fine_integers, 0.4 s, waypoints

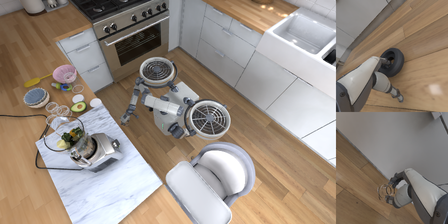R 284 -339 262, 3 -15 -99, 100 10 1, 29, tips 15 23 124, 23 68 125, 7 66 125, -10 43 55, -22 42 51. L -380 43 39, -4 -6 -100, 94 34 -6, 92, tips 15 8 124, 24 -98 125, 6 -101 125, -10 -40 66, -22 -39 60. Camera 478 535 1825, -34 -38 -86, -77 64 1
28377,-33884,26173,20309,22355,-1372,2918,1494,2287,12439,2312,6793,12516,674,6618,12473,-978,4287,5542,-2184,4180,5052,-37981,4341,3938,18037,25626,-1139,9186,1526,752,12376,2374,-9786,12504,585,-10082,12486,-1007,-4023,6625,-2175,-3897,6004

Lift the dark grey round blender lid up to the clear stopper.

28385,-33865,26179,20308,22356,-1372,1410,1751,4618,11823,2139,5316,12054,613,5935,12275,-987,4302,5506,-2115,4096,5137,-37596,4523,3905,18136,25787,-1403,8602,1527,422,12420,2373,-9961,12508,583,-9327,12486,-1010,-4028,6657,-2142,-3840,6045
